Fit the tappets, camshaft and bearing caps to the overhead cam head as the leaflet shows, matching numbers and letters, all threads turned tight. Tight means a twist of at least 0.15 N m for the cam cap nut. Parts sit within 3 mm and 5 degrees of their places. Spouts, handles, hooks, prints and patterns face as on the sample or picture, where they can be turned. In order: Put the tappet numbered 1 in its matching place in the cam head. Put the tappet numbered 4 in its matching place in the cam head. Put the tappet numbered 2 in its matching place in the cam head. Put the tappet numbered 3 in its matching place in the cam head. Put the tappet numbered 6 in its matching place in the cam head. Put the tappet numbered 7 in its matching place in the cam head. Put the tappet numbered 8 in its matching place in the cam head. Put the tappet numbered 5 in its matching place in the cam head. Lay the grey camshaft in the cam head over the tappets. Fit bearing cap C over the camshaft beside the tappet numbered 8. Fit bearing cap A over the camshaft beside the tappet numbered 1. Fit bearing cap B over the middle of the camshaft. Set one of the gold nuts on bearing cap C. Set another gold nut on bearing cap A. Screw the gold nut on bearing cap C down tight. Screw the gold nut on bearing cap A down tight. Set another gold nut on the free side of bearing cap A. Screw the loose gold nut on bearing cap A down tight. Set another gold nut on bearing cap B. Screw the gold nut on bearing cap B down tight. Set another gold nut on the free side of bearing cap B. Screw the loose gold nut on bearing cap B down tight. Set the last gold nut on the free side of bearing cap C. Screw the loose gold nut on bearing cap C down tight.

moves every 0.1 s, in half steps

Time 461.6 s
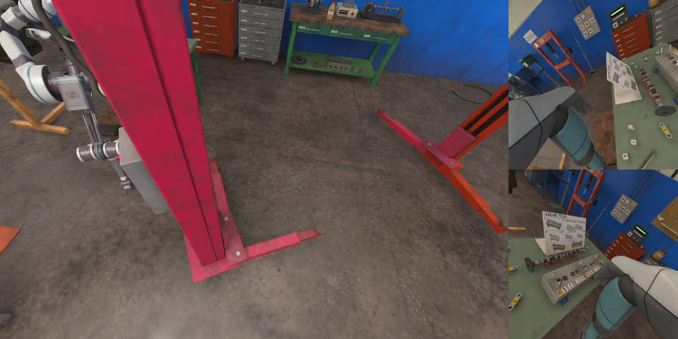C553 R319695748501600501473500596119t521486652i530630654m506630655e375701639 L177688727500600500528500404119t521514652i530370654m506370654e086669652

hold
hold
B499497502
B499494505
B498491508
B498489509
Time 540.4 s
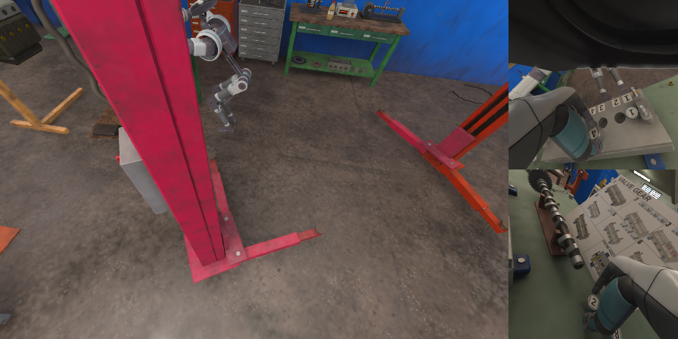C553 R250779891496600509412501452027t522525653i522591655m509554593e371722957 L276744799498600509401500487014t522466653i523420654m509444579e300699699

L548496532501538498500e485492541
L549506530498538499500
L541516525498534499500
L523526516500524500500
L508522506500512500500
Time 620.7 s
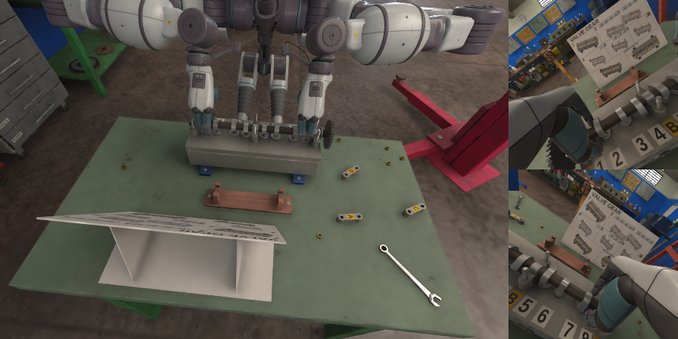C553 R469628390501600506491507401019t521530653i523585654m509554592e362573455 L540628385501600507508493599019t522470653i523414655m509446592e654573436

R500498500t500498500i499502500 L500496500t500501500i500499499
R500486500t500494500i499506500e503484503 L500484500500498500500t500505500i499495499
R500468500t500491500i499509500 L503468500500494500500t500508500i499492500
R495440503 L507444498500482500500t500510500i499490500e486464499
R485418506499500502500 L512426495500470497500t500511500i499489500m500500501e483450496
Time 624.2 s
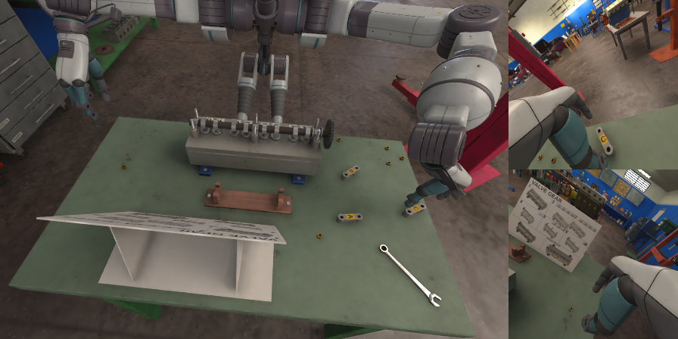C553 R397608384501600500491500400032t521521653i522595654m509554592e341586504 L625644339500600501403500476052t521492653i521392655m509446593e650574431

hold
L501522498499498502500
L501544498
L503558500500498500500
L501554498500498500500e495516491
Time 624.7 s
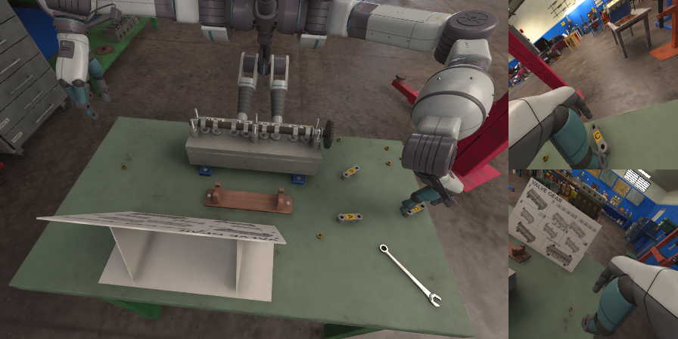C553 R397608384501600500491501400032t521521653i522595654m509554592e341586504 L625653339500600501403500475052t521492653i521392655m509446593e650577431

L500542500
L500522500
hold
L500502500
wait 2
Lt500496500i500502500
Lt500493500i500506500
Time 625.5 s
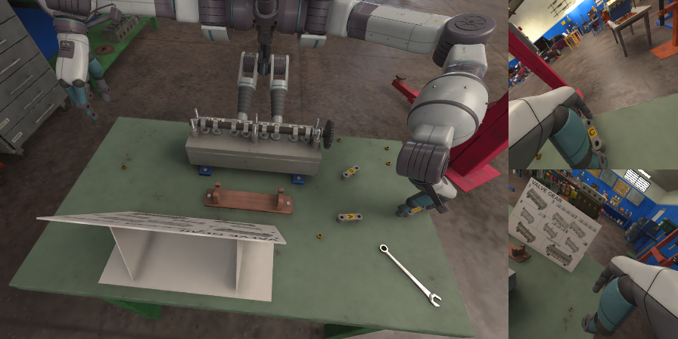C553 R397608384501600500491501400032t521521653i522595654m509554592e341586504 L625658338500600500403500475052t521491653i521392655m509446593e650579430

Lt500490500i500509500
Lt500489500i500510500
Lt500501500i500501500
Lt500498500i500503500m500500499
Lt500495500i501507500m500500496
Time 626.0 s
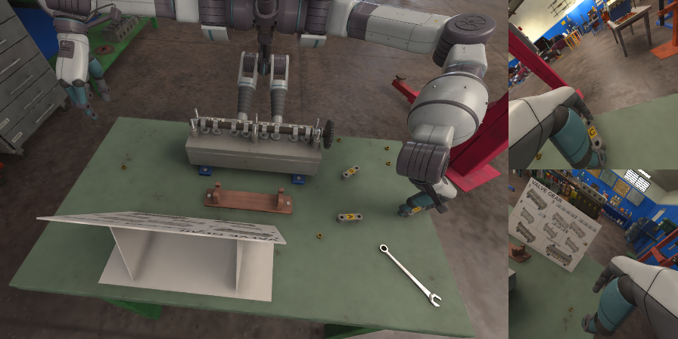C553 R397608384501600500491501400032t521521653i522595654m509554592e341586504 L625658338499600500403500475043t521485653i521399655m509446593e650579430

Lt500491500i501509500
Lm500500496
Lt500490499i501510499m500500496
Lm500500496
Lm500500496
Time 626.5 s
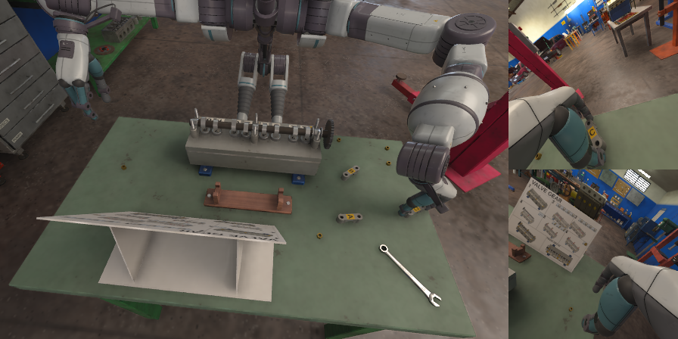C553 R397608384501600500491501400032t521521653i522595654m509554592e341586504 L625658338499600500403500475041t521484653i521400655m509446586e650579430

Lm500500496
hold
L500496500m500500496
L500486500
L494472501500504500500
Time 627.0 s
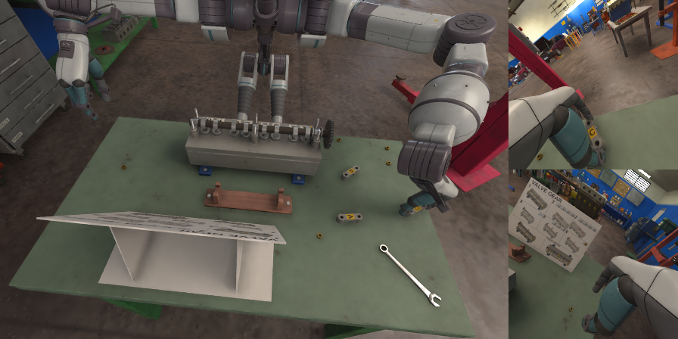C553 R397608384501600501491501400032t521521653i522595654m509554592e341586504 L625656338500600500403500475041t521484653i521400654m509446580e650579430

L466454498500516500500m500499498
L434444498500528500500e488468495
L410448496498532499500e477464487
L400462495500534500500
L394472496500534500500
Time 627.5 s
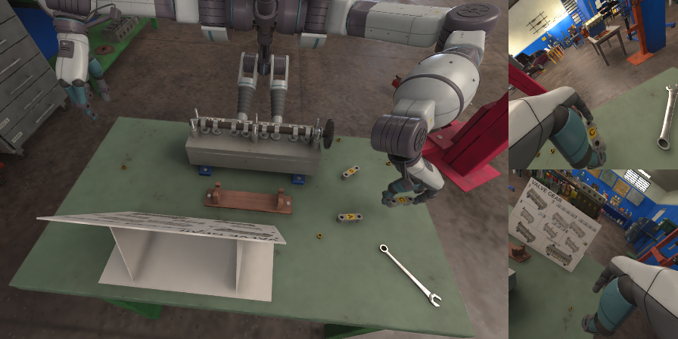C553 R397608384501600500491501400032t521521653i522595654m509554592e341586504 L605644337500600500400500501041t521484653i521400654m509445579e646572428

L395476499500534500500e469482477
L397476503500534500500e467476478
L397474505502532501500e467480478
L394474509500532503500e464478478
L395478511499534502500e464482478
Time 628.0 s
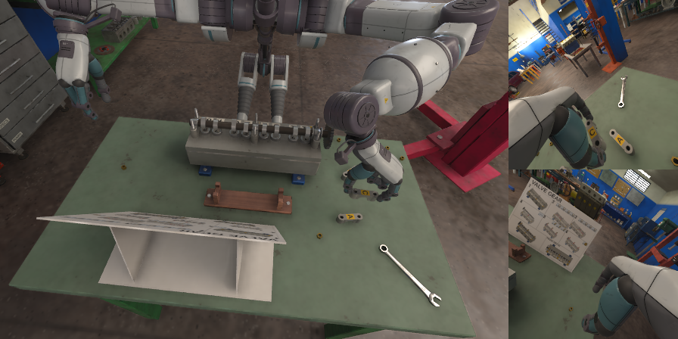C553 R397608384501600501491501400032t521521653i522595654m509554592e341586504 L576637338500600500405500532041t521484653i521400654m509445579e637567421

L396476513500534500500e463478479
L399474515502534501500e464480481
L398474520502534501500e463478482
L398476522499534502500e463482482
L399476525499534502500e464484483
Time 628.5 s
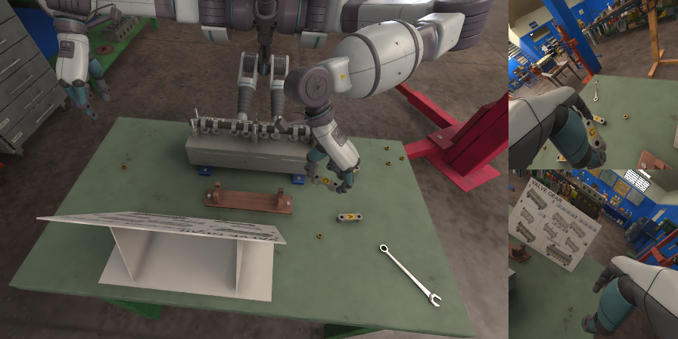C553 R397608384501600501491501400032t521521653i522595654m509554592e341586504 L549631343501600500420501560041t521484653i521400654m509445579e627561416

L399476528502534501500e460482482
L399474531502532501500e457480483
L401474532500532503500e456480484
L401476535499534502500e459480487
L403474539500534500500e459482487
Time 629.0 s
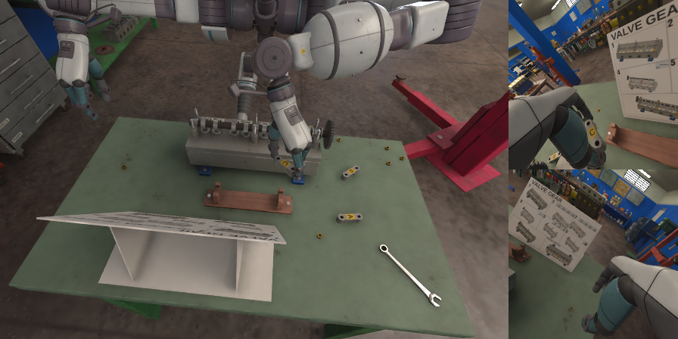C553 R397608384501600501491501400032t521521653i522595654m509554592e341586504 L522624352501600500442501582041t521484653i521400654m509445579e615556412

L405474543502534501500e461484488
L406476544502534501500e459482490
L406476547502534501500e456482490
L408474548500534503500e456486490
L410474550499534502500e458484491
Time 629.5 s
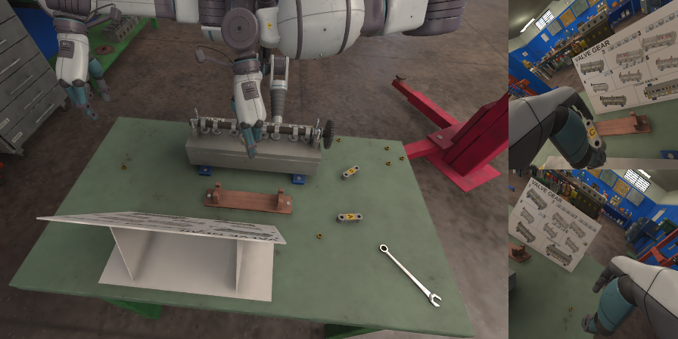C553 R397608384501600501491501400032t521521653i522595654m509554592e341586504 L497617364500600500471500596041t521484653i521400654m509445579e603551408

L411476554500534500500e454480493
L413476558502534501500e454486493
L413474561502532501500e454488493
L415476562502532501500e453486495
L415476562502534501500e453488495
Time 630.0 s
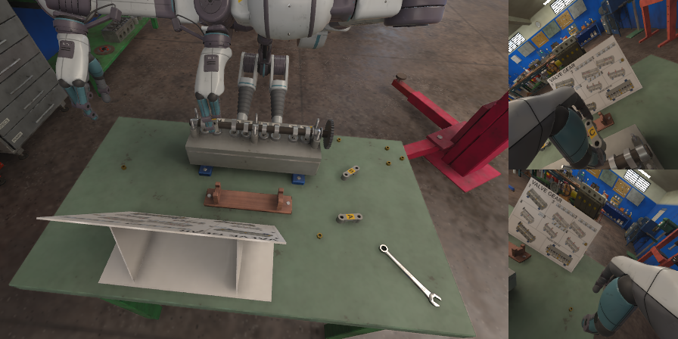C553 R397608384501600501491501400032t521521653i522595654m509554592e341586504 L473611380501600500501500600041t521484653i521400654m509445579e589546407

L418480565500534503500e454490496
L425488562500532503500e454492496
L447506545502524501500
L474522522502514501500
L492522506502506501500
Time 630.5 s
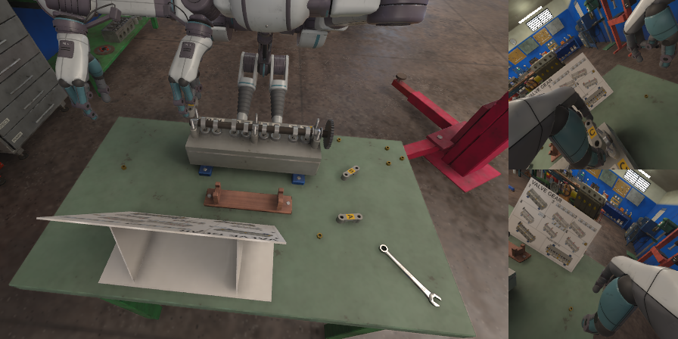C553 R397608384501600500491501400032t521521653i522595654m509554592e341586504 L459611392501600500523500597041t521484653i521400654m509445579e579545405

hold
hold
L500498500
hold
hold
hold
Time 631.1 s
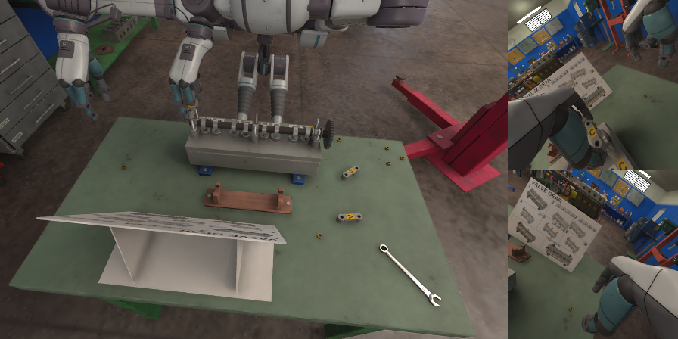C553 R397608384501600500491501400032t521521653i522595654m509554592e341586504 L459611392500600500523500597041t521484653i521400654m509445579e579546405

L500508500
L497514500499502502500
L497514500
L500510500
L500510500
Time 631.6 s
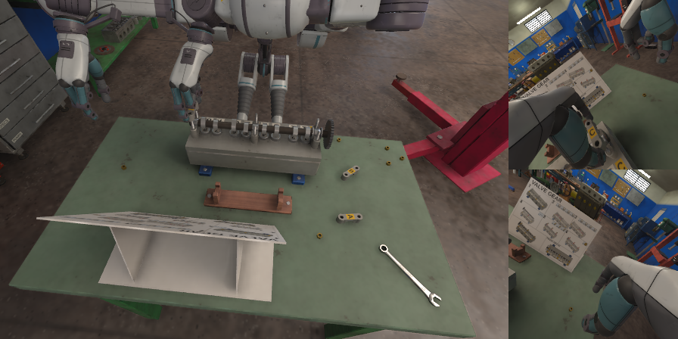C553 R397608384501600500491501400032t521521653i522595654m509554592e341586504 L458614392500600500524500597041t521484653i521400654m509445579e579548404

R500500500 L500512500
L499518502
L500524500
L500528500e497506497
L500526500
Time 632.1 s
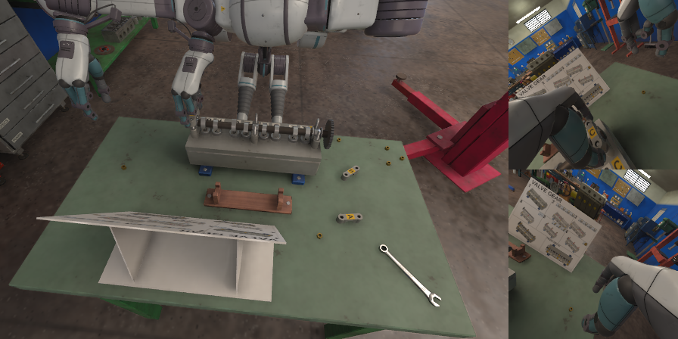C553 R397608384501600501491501400032t521521653i522595654m509554592e341586504 L458620392500600500524500597041t521484653i521401654m509445579e579550403

L500522500
L500516500
L500510500
hold
L500500500
hold
Lt501492500i501507500
Lt500497500i500502500
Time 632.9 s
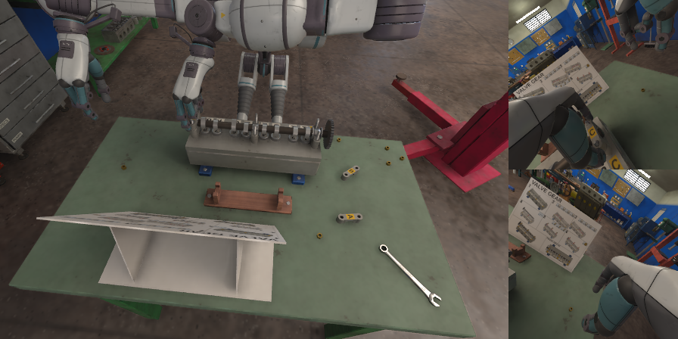C553 R397608384501600500491501400032t521521653i522595654m509554592e341586504 L458623392500600500524500597042t521485653i521400655m509445579e578552402

Lt500501500i500499500
hold
Lt500501500
Lt500501500i500499500
Lt500503500i500497500
Lt500507500i500493500m500501504
Lt500506500m500501508
Lm500502509
Lt500501500i500499500m500500508
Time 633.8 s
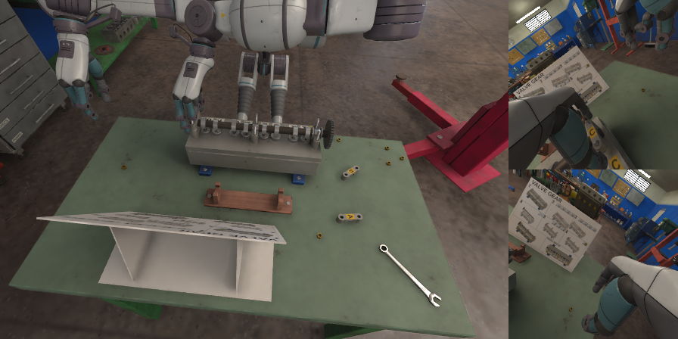C553 R397608384501600500491501400032t521521653i522595654m509554592e341586504 L458623392500600500524500597053t521492653i521392655m509446586e578552402

Lm500499506
hold
Lm500499503
L500498500
L500484500500498500500
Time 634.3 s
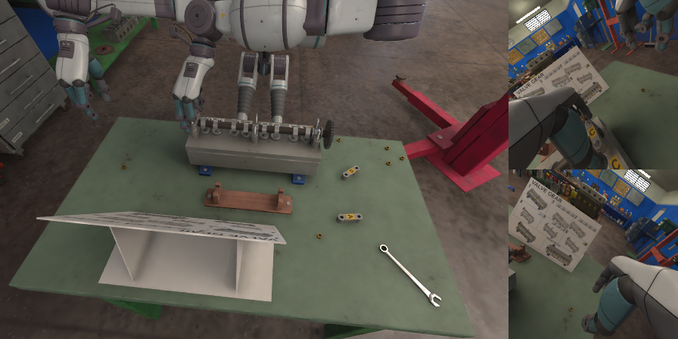C553 R397608384501600500491501400032t521521653i522595654m509554592e341586504 L458623392500600500524500597054t521493653i521392655m509445593e578552402

L504466498500494500500
L519440490500484500500e507464516
L538426479500472500500e516452524
L564436467500464500500
L585464456501462498500
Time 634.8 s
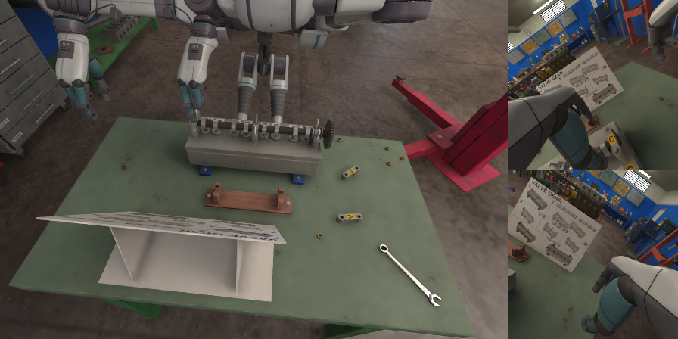C553 R397608384501600500491500400032t521521653i522595654m509554592e341586504 L466609388499600500505500600054t521493653i521392655m509445593e583544406

L596488447501462498500e555492515
L597504445500462497500e557498513
L597514448500462497500e554506511
L596522450500462497500e552512509
L596526450498462499500e549514510
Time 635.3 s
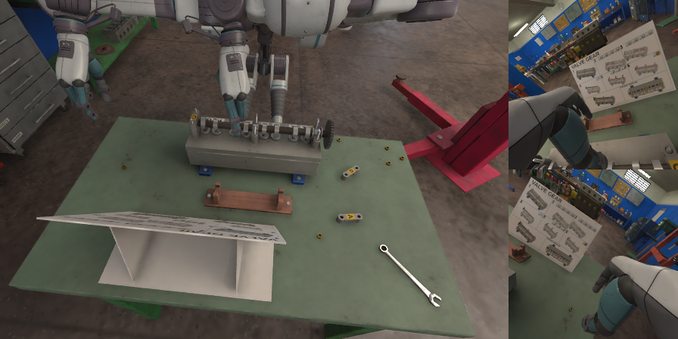C553 R397608384501600500491500400032t521521653i522595654m509554592e341586504 L492609374500600500471500596054t521493653i521392655m509445593e598545410

L593530450500462500500e548518508
L593532450501462498500e543518507
L593534450500462497500e539520506
L593534450500462497500e539522506
L593534450500462497500e535524505
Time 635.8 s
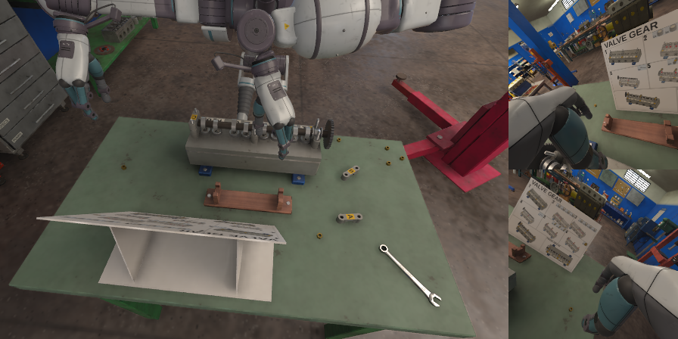C553 R397608384501600500491500400032t521521653i522595654m509554592e341586504 L517618361499600500439499579054t521493653i521392655m509445593e611550412

L593532450498462499500e536524507
L593534450498462499500e532524506
L593532450498462499500e527524505
L592534452501462498500e527526505
L590534450501462498500e523524504
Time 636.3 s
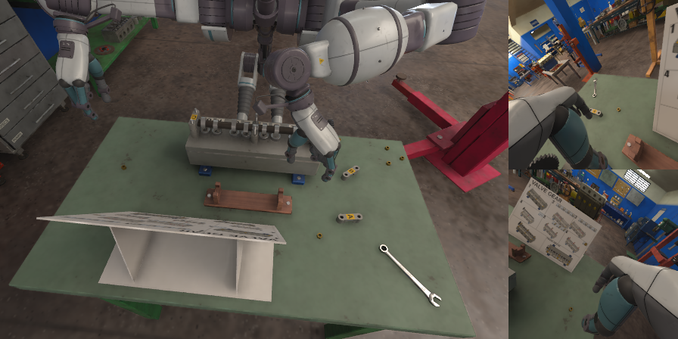C553 R397608384501600500491500400032t521521653i522595654m509554592e341586504 L542626348499600501415499553054t521493653i521392655m509445593e620557414

L593534450498462499500e523526504
L593532450498462499500e517524501
L592534452498462499500e516526500
L589538452498462499500e513530497
L581542455498464499500e505530494
